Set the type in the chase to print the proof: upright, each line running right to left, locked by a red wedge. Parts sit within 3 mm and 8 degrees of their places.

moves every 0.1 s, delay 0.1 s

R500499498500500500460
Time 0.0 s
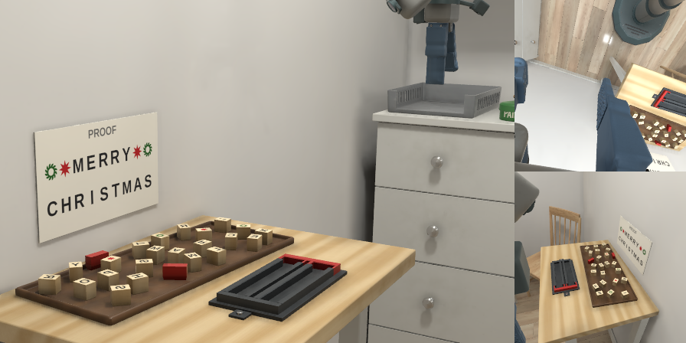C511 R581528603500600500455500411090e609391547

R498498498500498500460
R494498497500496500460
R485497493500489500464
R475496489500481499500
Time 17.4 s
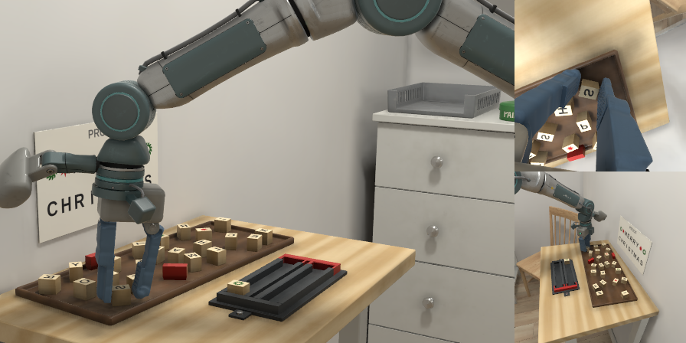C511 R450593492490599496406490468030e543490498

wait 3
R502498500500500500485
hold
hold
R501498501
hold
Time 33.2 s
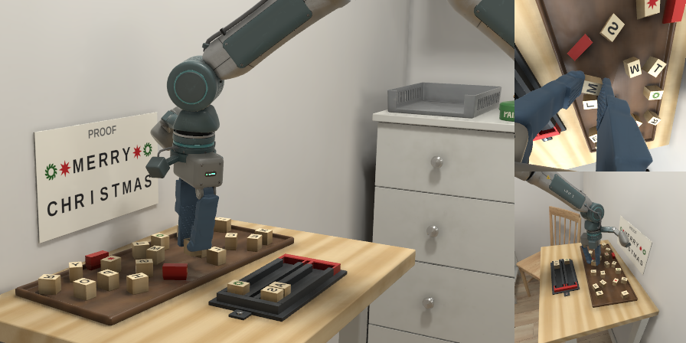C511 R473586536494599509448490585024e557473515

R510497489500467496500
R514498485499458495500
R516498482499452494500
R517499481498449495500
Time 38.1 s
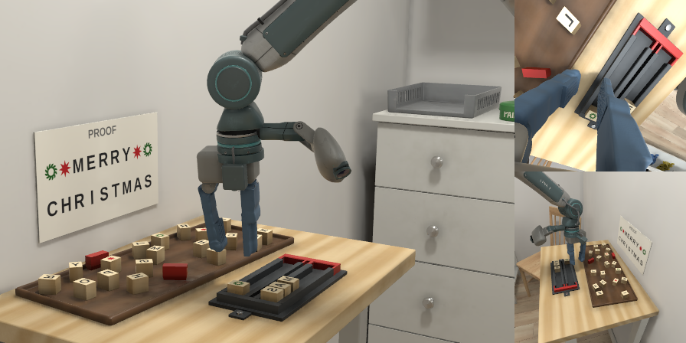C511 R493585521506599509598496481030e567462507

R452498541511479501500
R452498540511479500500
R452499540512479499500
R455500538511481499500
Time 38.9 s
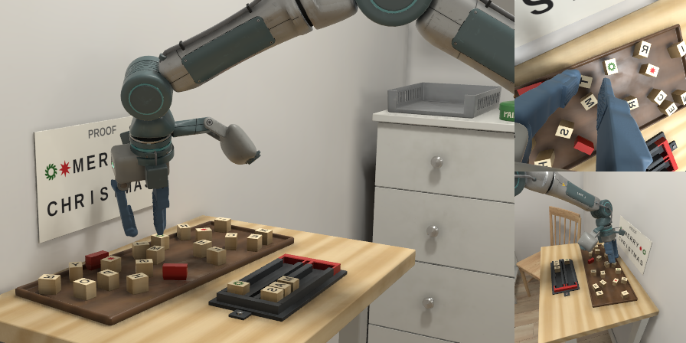C511 R457585550497593536594490532030e546487514

hold
hold
hold
R501499500500500501500
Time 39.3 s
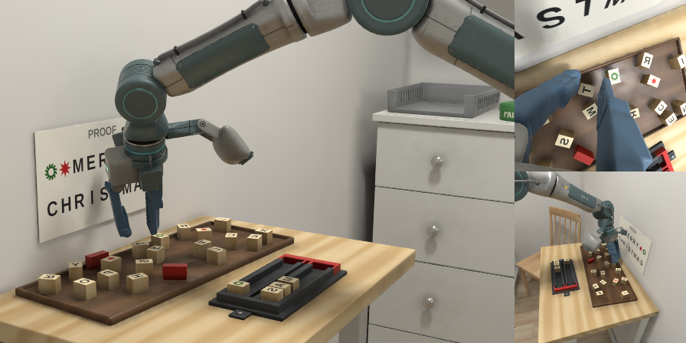C511 R455586552496592538593489535030e544490514

R501499500
R501501500
R501506500
R501511500
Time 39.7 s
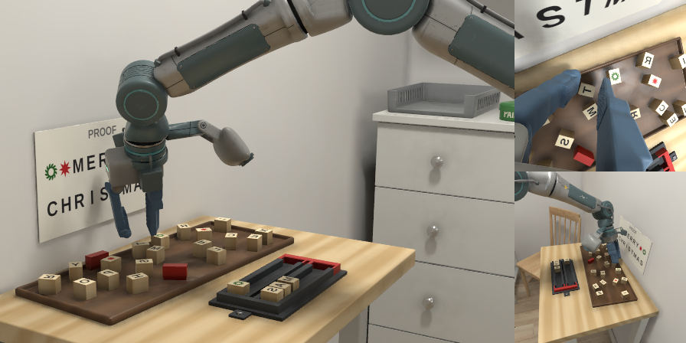C511 R454587552496592538593490535030e545490514

R502512500
R502509500
R501506500
R501503500
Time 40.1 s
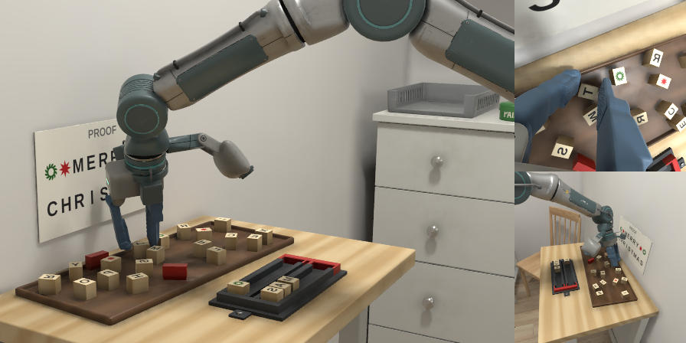C511 R455591552496592538593490535030e543492514

hold
hold
hold
R501498501500500500485
hold
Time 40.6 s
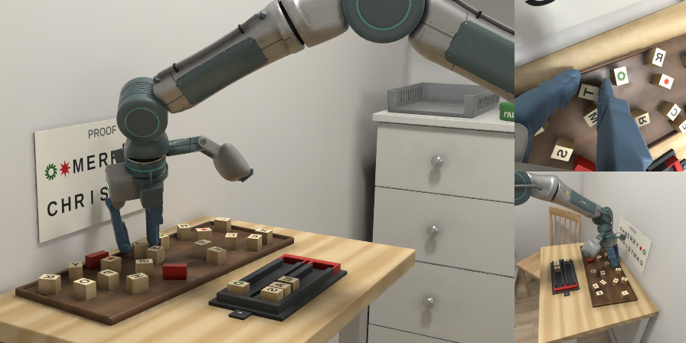C511 R454592552496592538593490535030e543492514

hold
R502499500
hold
hold
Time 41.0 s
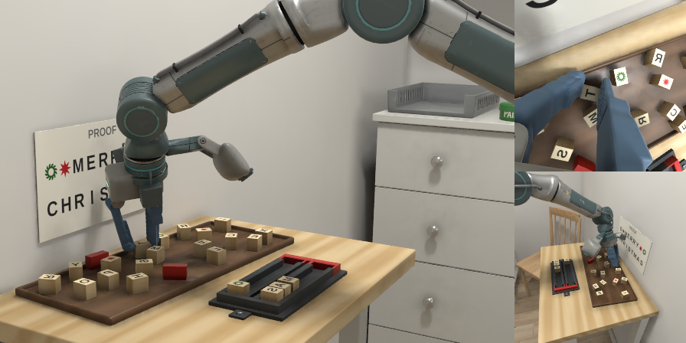C511 R454592552496592538593490535024e543493514

R501494500
R501485500
R504477499500501501500
R508476497500502501500
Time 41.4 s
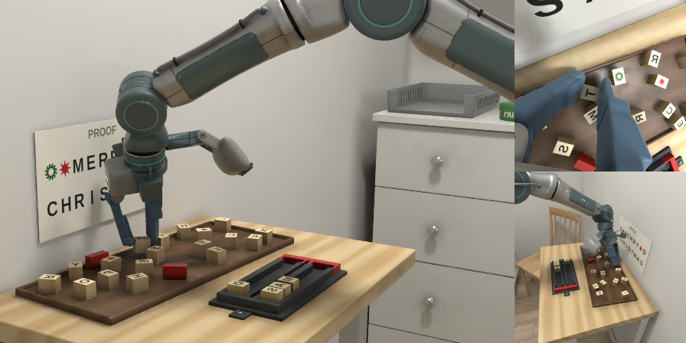C511 R454589552496592538593490535024e544492514

R517482491499506500500
R529490483498511499500
R543496474498516499500
R556498466498521499500
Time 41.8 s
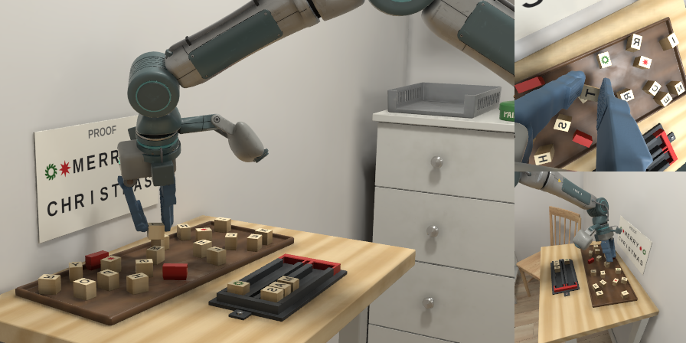C511 R463583546500593537597491524024e548483512

R563498461498524499500
R565499459498525499500
R565499459498525498500
R565500460499525497500
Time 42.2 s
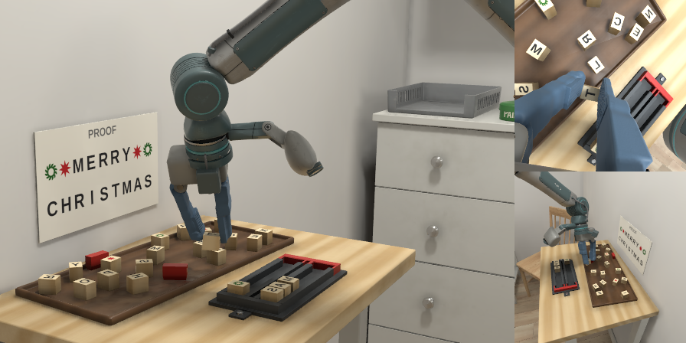C511 R489583530512593533599491490024e559470505

R561501462500523497500
R553502466501520497500
R541503474501516498500
R528503483500511498500
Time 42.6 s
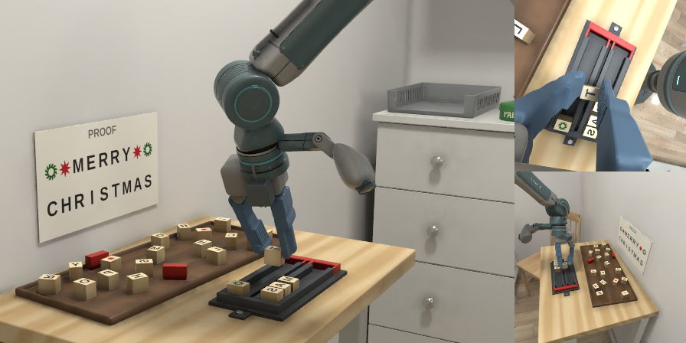C511 R513584515524592529591489460024e568461499

R516503491500507499500
R507501496
hold
hold
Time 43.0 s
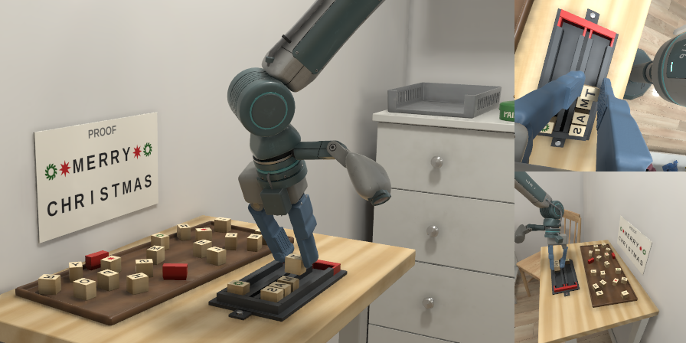C511 R518585512528592528587488452024e569460497

hold
R501504501
R501509501
R501512501
R501510500
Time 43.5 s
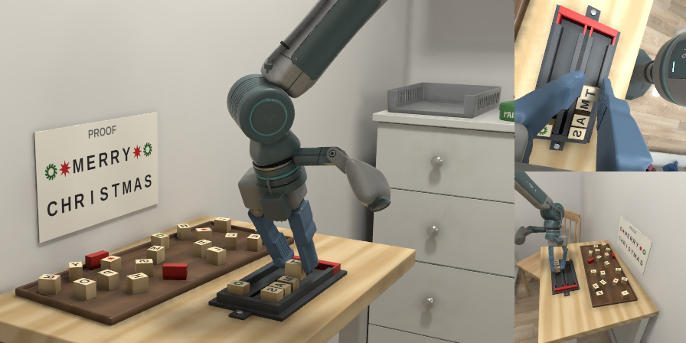C511 R518588512528592528587488452024e568461497

R501507500
R500504499
R499501497
R498500494
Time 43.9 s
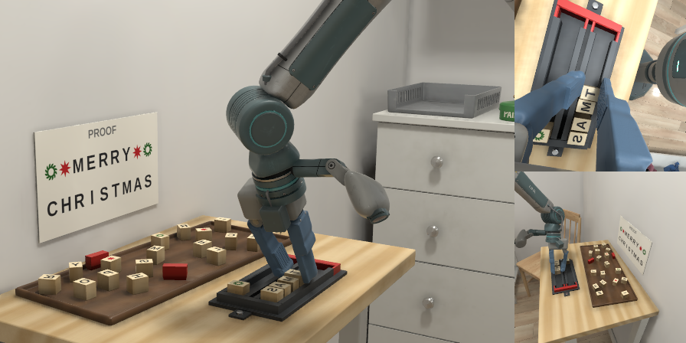C511 R518591511528592528587488452024e566463497

R497500492
R497500492
R498500495
hold
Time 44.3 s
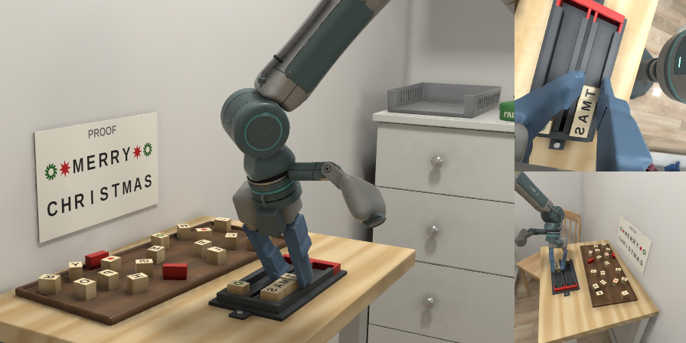C511 R517591508528592528587488452024e565464495

R501499500
hold
R501499500500500500510
R501499500500500500507
hold
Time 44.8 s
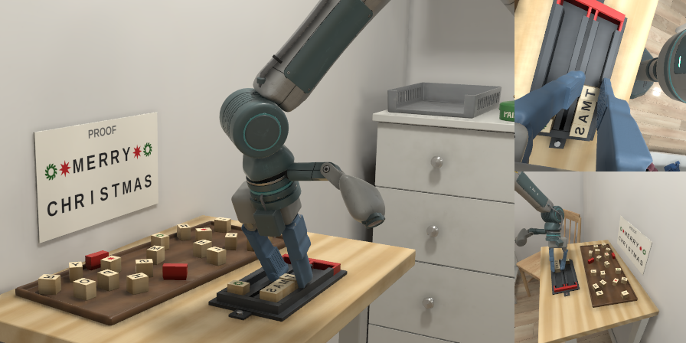C511 R516591508528592528587488452027e565464495

hold
R501498501
R501489501
R501481501
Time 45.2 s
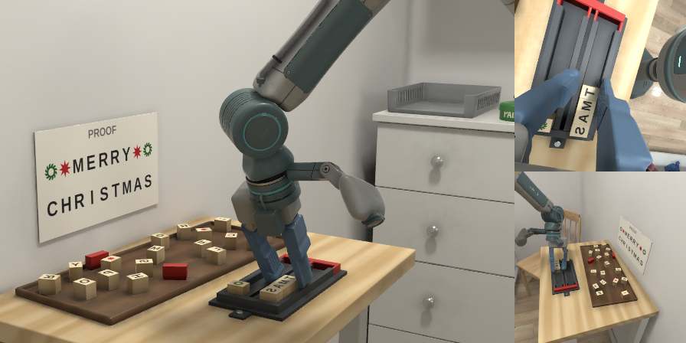C511 R516591508528592528587488452031e565464495

R497480501500503501500
R491486502500507503500
R477493505500514507500
R463498507500522511500
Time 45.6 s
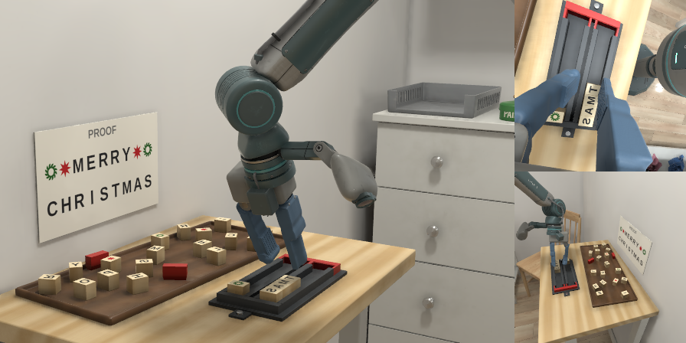C511 R513584508527593526584491446031e567461496

R447500510500533515500
R436501513499540517500
R430500515497544517500
R428499515496545516500
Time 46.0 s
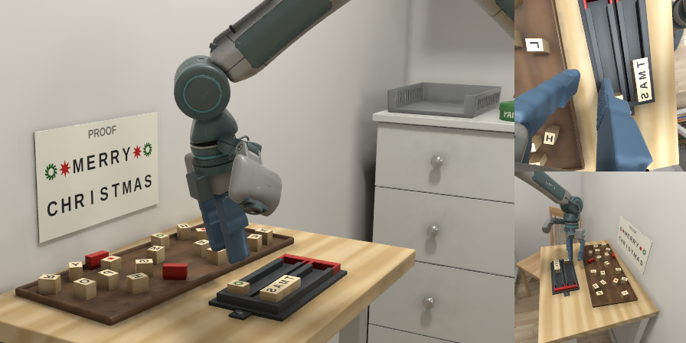C511 R493585512519597516555503416031e560468501

R427499516495545514500
R429500517493544513500
R436502516492540511500
R447502514493533509500
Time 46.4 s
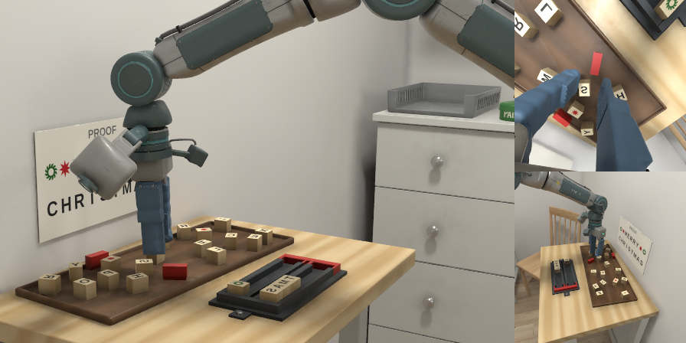C511 R458585519504600498484499401031e547485509

R463503510494523506500
R477503506496515504500
R490502503
R497500501500502502500
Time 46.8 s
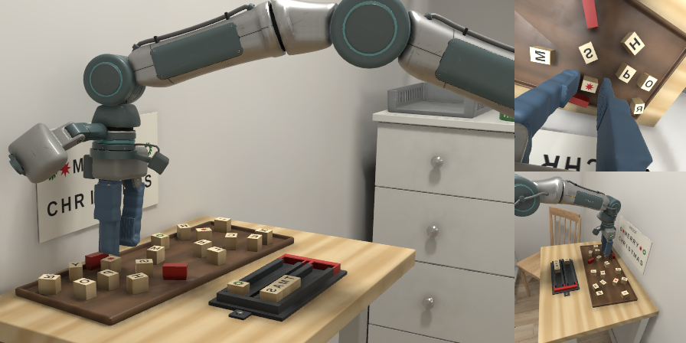C511 R444587522496599490454490412031e539501515

hold
hold
R502504500500500500500
R502509500
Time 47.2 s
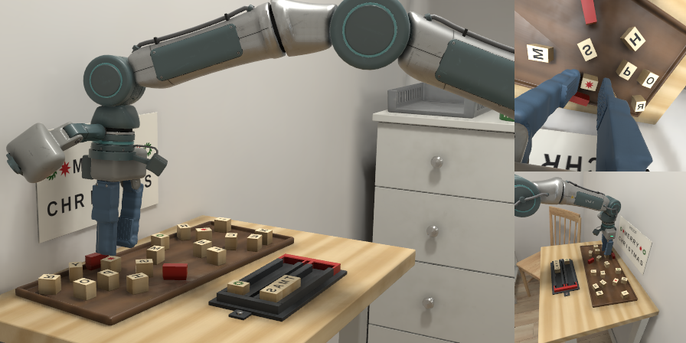C511 R443587523495599491454489412031e539501515

R501512500
R501511500
R502508500
R502504500
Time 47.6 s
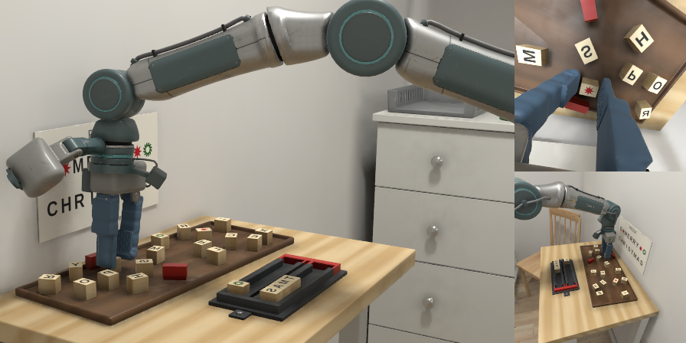C511 R443592523495599491454490412031e538504515

R502501500
hold
hold
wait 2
R501499500500501500484
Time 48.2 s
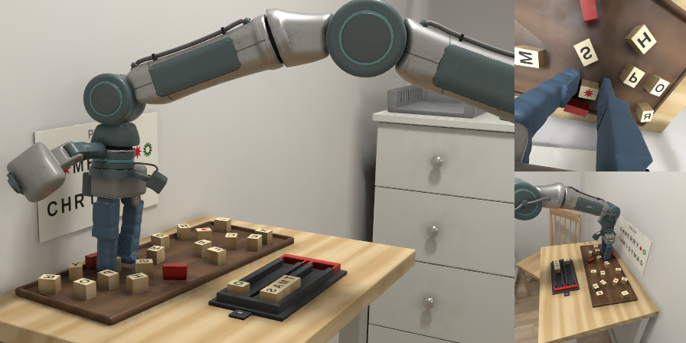C511 R443593522495599491454490412031e538504515

hold
hold
R502498501
hold
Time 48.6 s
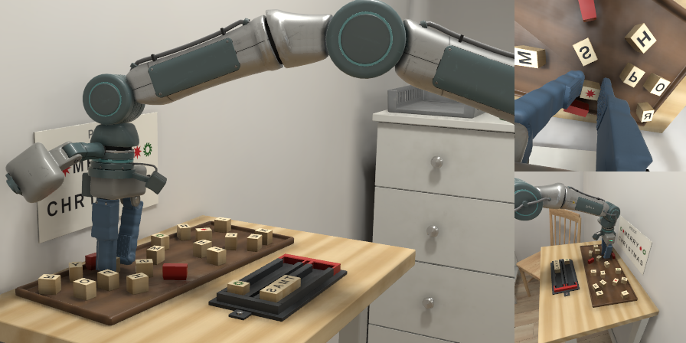C511 R443594522495599491453490412024e538504515

hold
R502497500
R502489500
R502480500500499501500
R505476499500497500500
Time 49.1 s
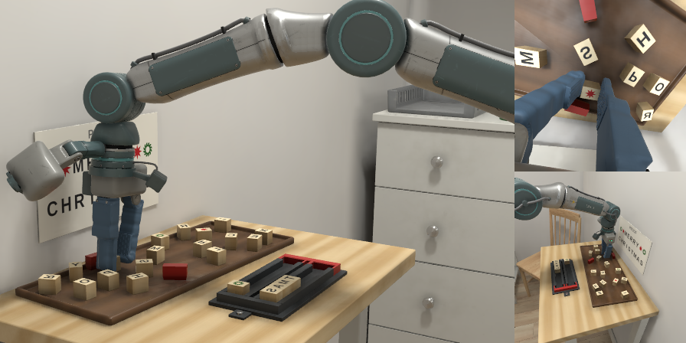C511 R443593523495599491453490412024e538503515

R511478497500493500500
R522486493501485500500
R533492489501476499500
R546496485501466499500
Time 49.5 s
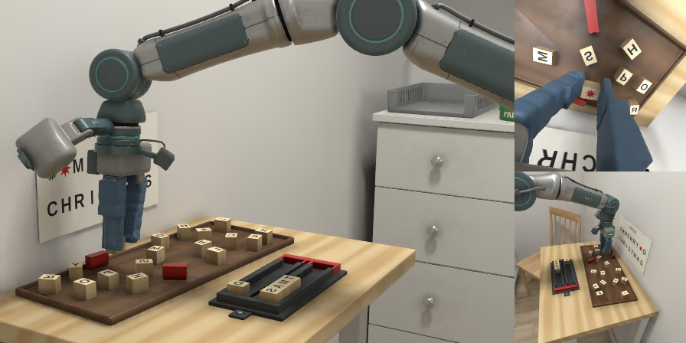C511 R448584521495599491464490407024e542494514

R554498484501459499500
R559498483501456498500
R559498483500456497500
R558499484499456497500
